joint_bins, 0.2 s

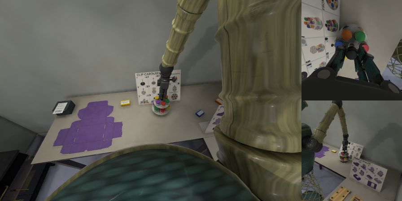R joints 141 0 1 117 0 -24 102, 654 -215 212, 0 1 -100, -98 21 0, 29. Torso joints 716. Base. Camera 126 -15 781, 64 -13 -76, -19 -98 0

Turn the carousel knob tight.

128 114 119 128 167 127 176 48 128 128 128 128
